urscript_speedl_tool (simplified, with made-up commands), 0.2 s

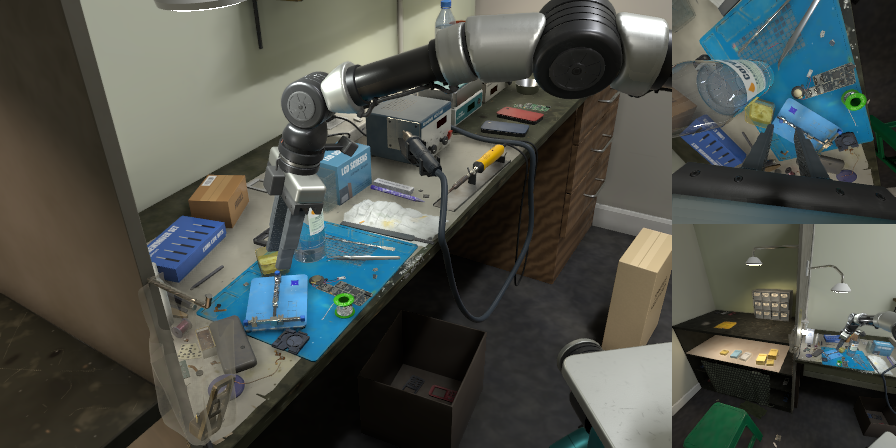R -134 558 848, -29 96 2, 38 14 -91, 38. Camera 633, -4 51 86, 100 7 0

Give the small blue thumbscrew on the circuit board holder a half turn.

speedl(in_tool([-0.006, 0.071, -0.081, 0.03, 0.02, -0.01]), a=5)
rq_move(116)
